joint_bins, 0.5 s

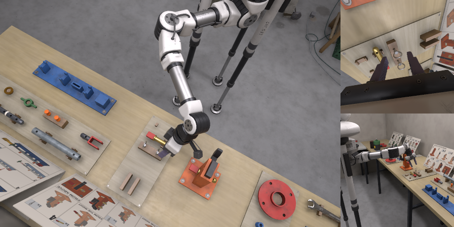R joints 57 99 -96 89 -105 85 -35, 833 -205 109, 20 -35 -91, 89 -32 32, 47. Torso joints 661. Base. Camera 1072 -212 987, -41 0 -91, -19 98 8

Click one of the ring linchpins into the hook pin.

128 129 122 130 120 128 133 110 128 128 128 128
